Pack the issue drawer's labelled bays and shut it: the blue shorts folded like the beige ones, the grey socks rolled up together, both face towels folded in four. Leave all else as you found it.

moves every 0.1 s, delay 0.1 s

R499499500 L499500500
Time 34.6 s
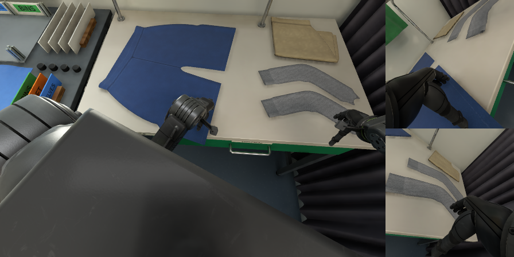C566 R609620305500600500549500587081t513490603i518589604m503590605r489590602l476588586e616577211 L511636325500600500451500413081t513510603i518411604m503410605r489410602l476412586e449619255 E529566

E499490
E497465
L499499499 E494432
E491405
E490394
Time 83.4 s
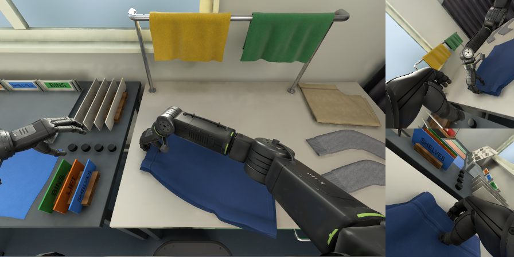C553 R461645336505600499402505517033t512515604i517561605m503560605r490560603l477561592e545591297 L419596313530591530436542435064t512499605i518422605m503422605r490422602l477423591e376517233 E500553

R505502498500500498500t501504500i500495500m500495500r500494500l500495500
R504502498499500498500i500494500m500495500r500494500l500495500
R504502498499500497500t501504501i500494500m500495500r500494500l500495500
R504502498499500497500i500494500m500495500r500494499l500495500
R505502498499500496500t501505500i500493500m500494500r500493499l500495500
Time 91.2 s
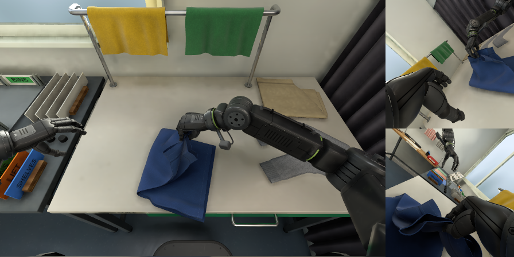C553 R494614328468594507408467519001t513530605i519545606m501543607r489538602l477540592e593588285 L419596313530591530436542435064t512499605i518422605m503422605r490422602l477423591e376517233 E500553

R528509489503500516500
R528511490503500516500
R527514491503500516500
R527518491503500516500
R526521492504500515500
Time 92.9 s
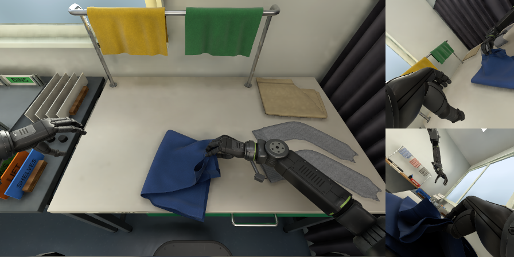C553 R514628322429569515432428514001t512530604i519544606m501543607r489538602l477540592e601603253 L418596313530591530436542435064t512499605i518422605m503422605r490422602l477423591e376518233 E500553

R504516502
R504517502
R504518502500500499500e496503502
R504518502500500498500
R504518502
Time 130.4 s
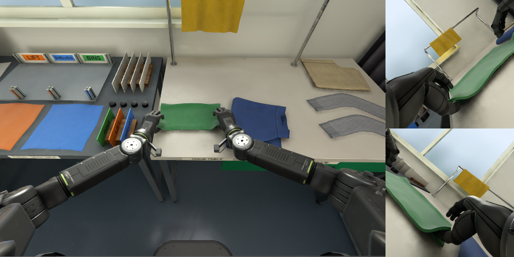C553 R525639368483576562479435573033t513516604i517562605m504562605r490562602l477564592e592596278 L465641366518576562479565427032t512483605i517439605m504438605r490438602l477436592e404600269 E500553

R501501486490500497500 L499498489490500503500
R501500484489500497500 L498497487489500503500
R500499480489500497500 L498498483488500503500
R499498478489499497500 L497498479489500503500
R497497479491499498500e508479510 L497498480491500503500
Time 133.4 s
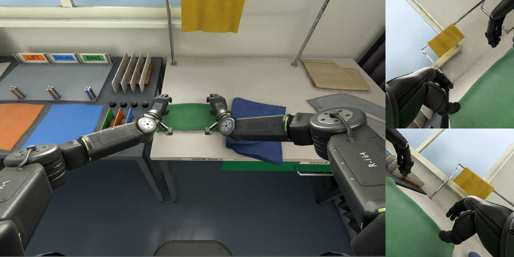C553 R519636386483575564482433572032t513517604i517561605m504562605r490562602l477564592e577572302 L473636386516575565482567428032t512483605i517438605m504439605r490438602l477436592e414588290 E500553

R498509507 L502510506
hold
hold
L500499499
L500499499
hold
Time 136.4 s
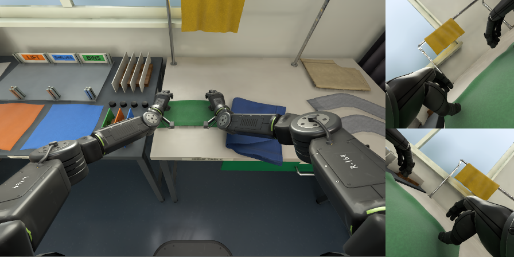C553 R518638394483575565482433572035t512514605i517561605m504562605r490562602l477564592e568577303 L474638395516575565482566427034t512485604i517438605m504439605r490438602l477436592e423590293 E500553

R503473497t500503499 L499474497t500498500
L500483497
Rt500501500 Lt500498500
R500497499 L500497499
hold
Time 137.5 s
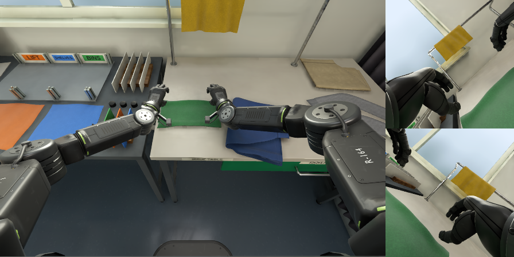C553 R519630394483574565482433572032t513517605i517561605m504562605r490562602l477564592e573570304 L470625389514569571486572432032t513483605i517438605m504439605r490438602l477436592e411586290 E500553

L478469466514494497500e471498478
L477471466514495497500e473498477
L477471467515496498500
L476471467515496498500
L475471467515496498500
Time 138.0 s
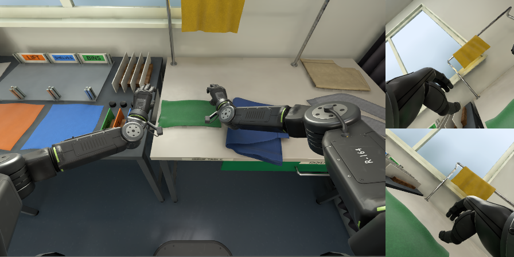C553 R519630394483574565482433572032t513517605i517561605m504562605r490562602l477564592e573570304 L460612375510554584494584447032t512483605i517438605m504439605r490438602l477436592e399585281 E500553

L474472467514496498500
L473472467514496498500
L473473468514496499500
L472473468515497499500
L471474468515497499500
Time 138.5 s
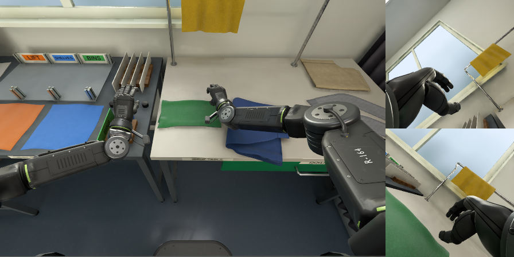C553 R519631394483574565482433572032t513517605i517561605m504562605r490562602l477564592e573570304 L449600363506536593498593464032t512483605i517438605m504439605r490438602l477436592e389582270 E500553

L471474469515497499500
L470475469514497499500
L469474469514497499500e484489473
L468475469514498500500e485490470
L467476470514498500500e486491468
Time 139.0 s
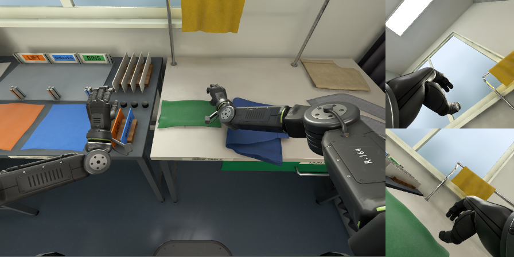C553 R519631394483574565482433572032t513517605i517561605m504562605r490562602l477564592e573570304 L437589350503517599501599483032t513483605i517438605m504439605r490438602l477436592e381576260 E500553

L467476470515498501500e487488470
L468478472514498501500e489487474
L478484479510499501500e493490482
L488491488506500500500
hold
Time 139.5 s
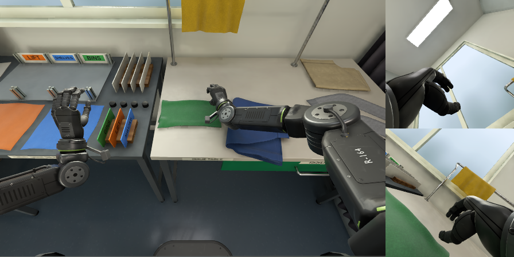C553 R519630394483574565482433572032t513517605i517561605m504562605r490562602l477564592e574570304 L424580339500499600500600501032t513483605i517438605m504439605r490438602l477436592e375571248 E500553

hold
hold
hold
B502500500
B508498500
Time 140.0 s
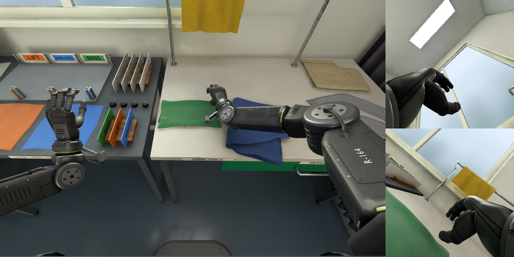C553 R519631394483574565482433572032t513517605i517561605m504562605r490562602l477564592e573570304 L422579338500496600501600504032t513483605i517438605m504439605r490438602l477436592e375570247 E500553

B518496500
B527494500
B535493500
B542491500
B548490500
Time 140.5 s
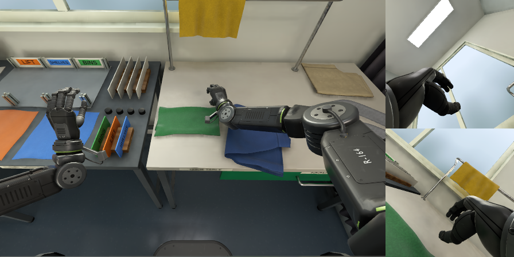C553 R519631395483575565482433572032t513517605i517561605m504562605r490562602l477564592e573571303 L423579338500497600501600503032t513483605i517438605m504439605r490438602l477436592e375571246 E500553

B552489500
B554489500
B555489500
B554489500
B552489500
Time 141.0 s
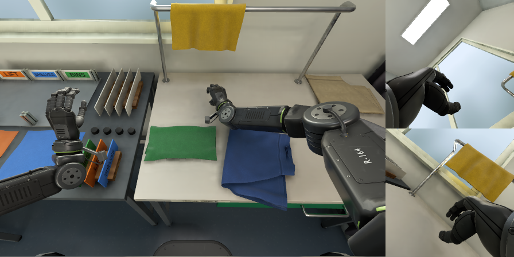C553 R519631394483575565482433572032t513517605i517561605m504562605r490562602l477564592e573571301 L422579338500497600501600503032t513483605i517438605m504439605r490438602l477436592e374570244 E500553

B548489500
B542491500
B535493500
B527494500
B518496500
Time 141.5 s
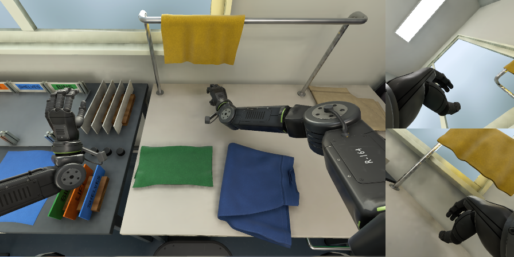C553 R519631394483575565482433572032t513517605i517561605m504562605r490562602l477564592e573570302 L422579337500497600501600503032t513483605i517438605m504439605r490438602l477436592e374570245 E500553

B509498500
hold
hold
hold
hold
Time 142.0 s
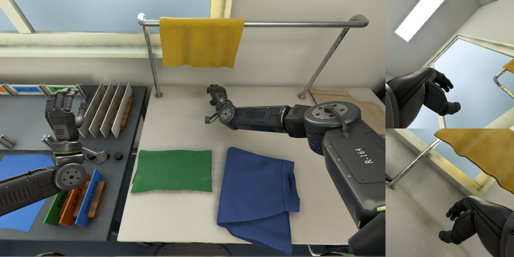C553 R519630394483574565482433572032t513517605i517561605m504562605r490562602l477564592e574570305 L422579338500496600501600504032t513483605i517438605m504439605r490438602l477436592e375570247 E500553

hold
hold
hold
hold
R496500497500498500500
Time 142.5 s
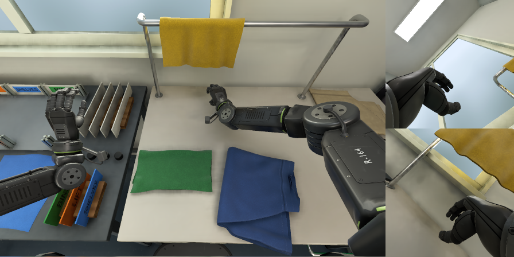C553 R519631394483574565482433572032t513517605i517561605m504562605r490562602l477564592e573570304 L422579338500496600501600504032t513483605i517438605m504439605r490438602l477436592e375570247 E500553

R482502492498493502500
R457505480495484503500
R429506463492474505500e489511499
R404506443488463505500e484515499
R389505422486454504500e480520497
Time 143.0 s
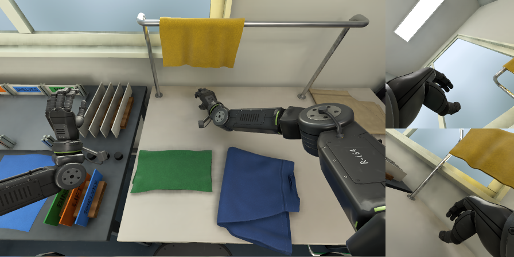C553 R503633387469577555470437571032t513517605i517561605m504562605r490562602l477564592e571572304 L422579338500497600501600503032t513483605i517438605m504439605r490438602l477436592e375570247 E500553

R384502401485447501500
R392499386485444497500
R409495381487445491500e473527491
R431492385491449485500e473528489
R453491400496456479500e473528487
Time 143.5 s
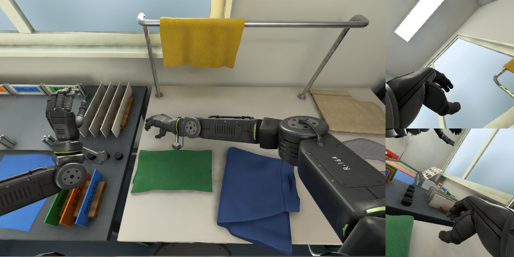C553 R458634344449586505423452542032t513517605i517561605m504562605r490562602l477564592e562580303 L423579338500497600501600503032t513483605i517438605m504439605r490438602l477436592e375570247 E500553

R473491422501466475500e473528485
R489492446505476474500e474524485
R500491468508486474500e476520486
R507491484509494476500e479516488
R509490495508500480500e482513490
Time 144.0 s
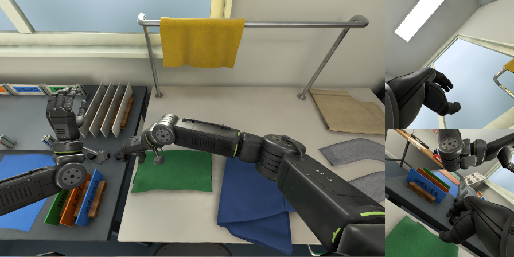C553 R450631317482598492402483505032t513517605i517561605m504562605r490562602l477564592e552590298 L423579338500496600501600504032t513483605i517438605m504439605r490438602l477436592e375571247 E500553

R509491500507503485500e486510492
R508493502505503490500e490506495
hold
hold
hold
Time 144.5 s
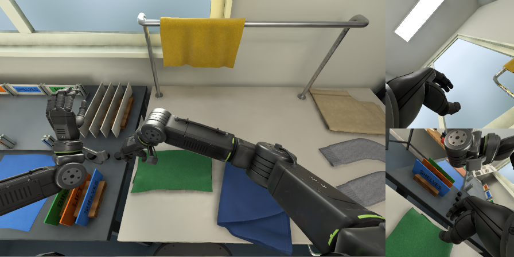C553 R453629317499600500400499507032t513517605i517561605m504562605r490562602l477564592e547594295 L423579338500496600501600504032t513483605i517438605m504439605r490438602l477436592e375571247 E500553

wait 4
R502500499
hold
hold
hold
R499508499500499498500t500498500i500502500m500502500r500502500l500502500
R498516499500499497500
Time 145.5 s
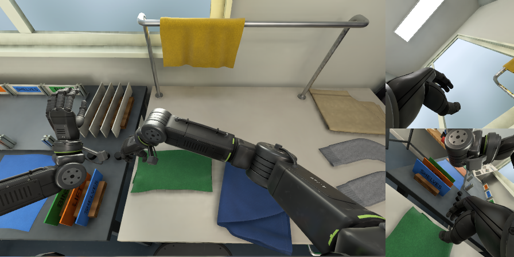C553 R453629317500600500400500507032t513517605i517561605m504562605r490562602l477564592e547594295 L423579338500497600501600503032t513483605i517438605m504439605r490438602l477436592e375571247 E500553

R497522498500498496500
R497523498500498495500e489498500
R497524499500498495500e489493504
R497523499500498495500e490490506
R498516499e492492505
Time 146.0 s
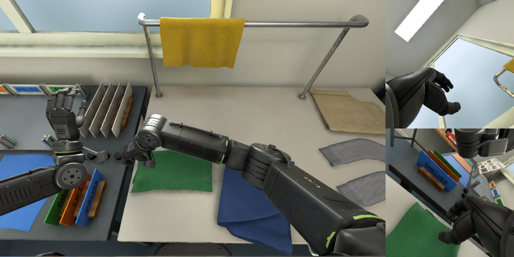C553 R452637317506600500400506504036t512515605i517563605m504564605r490564602l477566592e543594295 L423579338500497600501600503032t513483605i517438605m504439605r490438602l477436592e375571247 E500553

hold
hold
R501500499
hold
hold
R501503499
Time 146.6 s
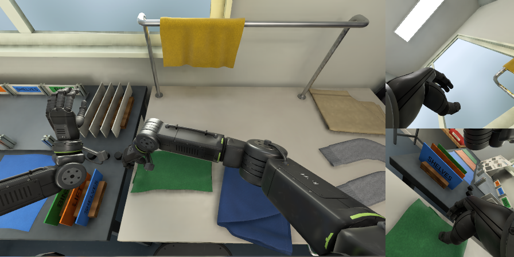C553 R451642317509600500400509503036t512515605i517563605m504564605r490564602l477566592e542592296 L423579338500496600501600504032t513483605i517438605m504439605r490438602l477436592e375571247 E500553

R502507499e499497502
R502510499e500496503
R503511499e500496503
hold
R502504500
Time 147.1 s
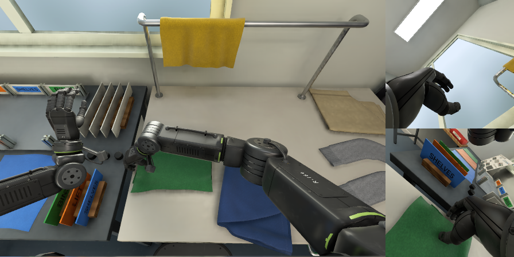C553 R452645317509600500400509503036t512515605i517563605m504564605r490564602l477566592e542591296 L423579338500497600501600503032t513483605i517438605m504439605r490438602l477436592e375571247 E500553

hold
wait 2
R502501499t500505500i500495500m500495500r500495500l500496500
R503501499500500499500
R504501499i500495500m500495500r500495500
R504501499500500498500t500505500i500495500m500495500r500495500l500496500
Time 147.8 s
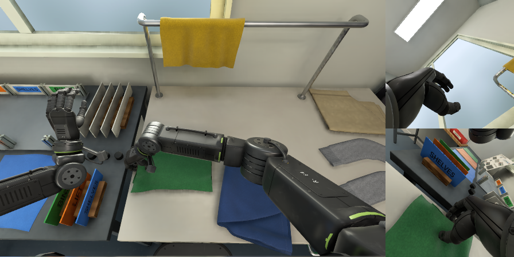C553 R452645317509600500400509503030t513517605i517560605m504560605r490560602l477563592e542591297 L423579338500496600501600504032t513483605i517438605m504439605r490438602l477436592e375571248 E500553

R505501499500500497500i500495500m500495500r500495500l500496500
R505501499500500497500t499504500i500495500m500495500r500495500l500496500
R505501499500500497500t499505500i500494500m500495500r500495500l500495500
R505501499500500496500t499505500i500494500m500495500r500495500l500495500
R504501500500500495500t500505500i500493500m500495500r500495500l500494500
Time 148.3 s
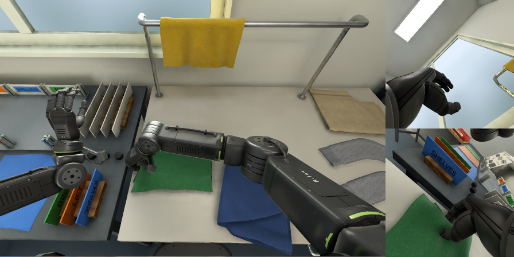C553 R454645317513599500401513503020t513522605i517554606m504553605r490553602l477557592e542590297 L423579338500496600501600504032t513483605i517438605m504439605r490438602l477436592e375571248 E500553

R504501500500500495500t500506500i500492499m500495500r500495500l500494500
R504502500500500494500t500502500i500491499m500494500r500495500l500494500
R505502499500500493500i500490498m500494499r500495500l500494500
R505502499500500492500i500491498m500493499r500494500l500494500
R504502499500500492500t500501499i500492498m500494499r500494500l501494500
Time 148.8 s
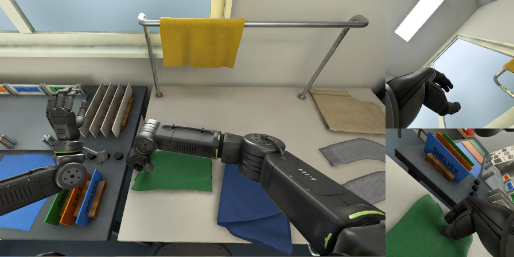C553 R455645317520598499402520503011t513523605i518548606m504546606r490546602l476548592e540588298 L423579338500496600501600504032t513483605i517438605m504439605r490438602l477436592e375571248 E500553

Ri500493498m500494499r500494500l501494499
R502500499500500497500m500495499
Rt501511498i499497499m500499499
Rt502524493i498491496m500496497l500499500
Rt504535486i498485492m501493495
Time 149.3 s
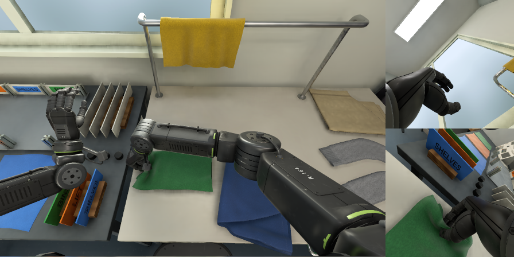C553 R456646317528596499404528503009t513520605i519543605m503541606r489538603l477540591e537587298 L423579338500496600501600504032t513483605i517438605m504439605r490438602l477436592e376571247 E500553

Rt504536484i498482491m501491495
hold
Ri499481491
Ri498480491m498490495
Rt504534485
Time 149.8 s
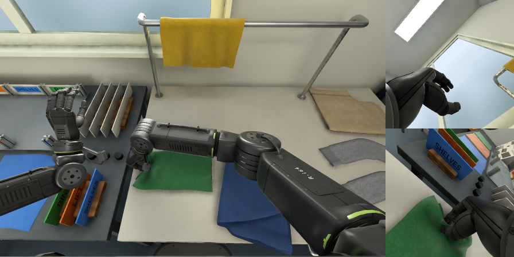C553 R456645317528596499404528503005t513525604i518544606m506542605r489538603l477540592e537587298 L423579338500496600501600504032t513483605i517438605m504439605r490438602l477436592e375571247 E500553

R502495499t504534484i498480490
R505486499500500501500t504535484i497480490m499489494e507492506
R508477499500500503500m499488494e514488510
R510472499500500504500
R514470499500500507500t504536483i497479489
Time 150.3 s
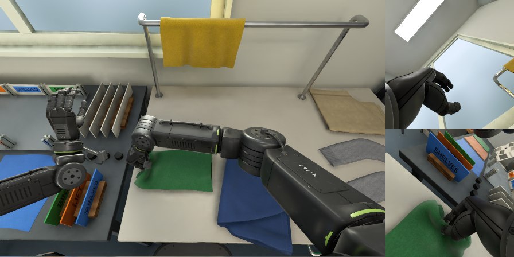C553 R458641317526597499403526503004t513525605i518543606m502541606r489539603l477540592e540585300 L423579338500496600501600504032t513483605i517438605m504439605r490438602l477436592e376571247 E500553

R517471499500500510500
R520472499500500513500m502488494
R523474499500500515500
R526477499500500516500
R527480499500500517500
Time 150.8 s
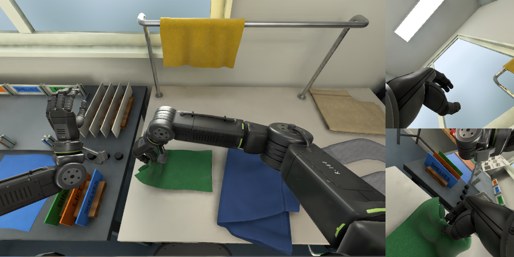C553 R464630317510600500401510503004t513526605i519543606m504542607r489539603l477540592e554584302 L423579338500496600501600504032t513483605i517438605m504439605r490438602l477436592e375571247 E500553

R528484499500500518500
R530487499500501518500
R531490499500501518500
R532492500501501519500
R533495499501501519500
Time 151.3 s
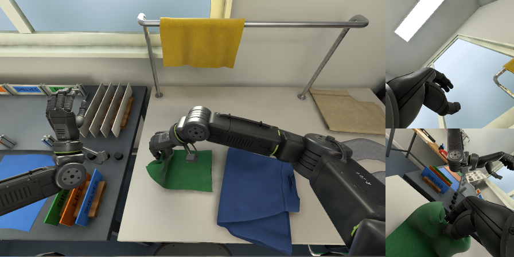C553 R475623317485599501401485504003t513527605i519543606m504542607r489539603l477540592e573587296 L423579338500496600501600504032t513483605i517438605m504439605r490438602l477436592e375571247 E500553

R533498499500501519500
R533502499500501519500
R532506499500501520500
R532510500501501520500
R532513500501501519500
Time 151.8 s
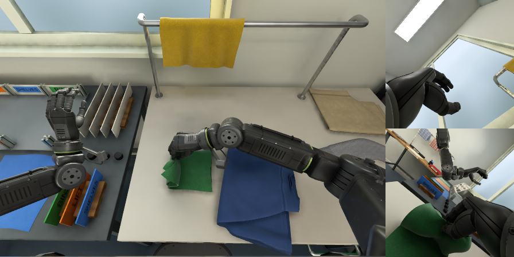C553 R487623317458591502409458505002t513528604i519544606m504543608r489539603l477540592e591591284 L422579338500496600501600504032t513483605i517438605m504439605r490438602l477436592e375571247 E500553

R532515501501502517500
R530517500502502516500i496478489m501486491
R528519500501502514500
R526521499501502512500e502518469
R524523499501502511500e499516473
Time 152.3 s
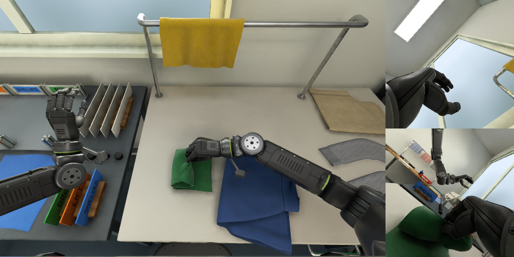C553 R499629317439579504421439506002t512529604i519544606m501543608r489539603l477540592e598599268 L422579338500497600501600503032t513483605i517438605m504439605r490438602l477436592e375571247 E500553

R522525499501502509500
R518522499501501507500
R511514499
hold
hold
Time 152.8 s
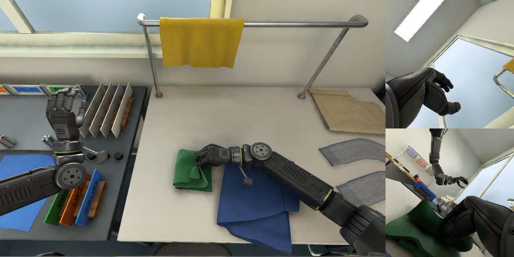C553 R506637317431572506428431506001t512529604i519543606m501543608r489539603l477540592e597604259 L422579338500497600500600503032t513483605i517438605m504439605r490438602l477436592e375571248 E500553

hold
hold
hold
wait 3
R501500499t504531485m503486492r500500499
R501501499500500499500t503523491i497487494m502494495r499505500l498505501
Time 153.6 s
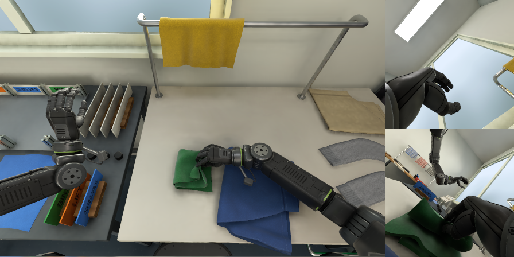C553 R506638317431572506428431506001t512529604i519543606m501543608r489539603l477540592e596604259 L422579338500497600501600503032t513483605i517438605m504439605r490438602l477436592e375571248 E500553

R501502499500500498500t501504498i499504499m501507498r499514500l498516502
R501502499500500497500t500490500i500515499m501514498r500519500l500521500
R501502498499500496500t501487501i503515500m501512499r501513500l501515499
R501501498499500495500t500487500i502514498m501513498r501507499l501506499
R501501498499500494500t500494500i501505499m500506499r501505500l501504499
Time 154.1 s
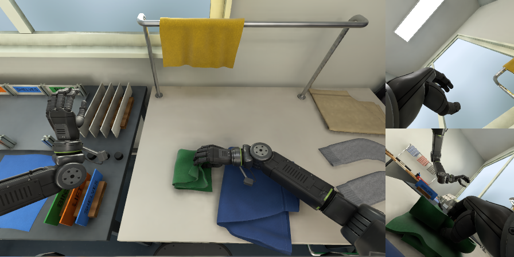C553 R506639317434575506426433506025t513520604i518559606m503557606r489557603l476560592e597604260 L422579338500496600501600503032t513483605i517438605m504439605r490438602l477436592e375571248 E500553

R502502498500500493500t500499500r500504500
R504502498500501491500i499498501
R505502496499501490500m500499500l500501500
R508501495499501487500t500501500
R511501494499501485500
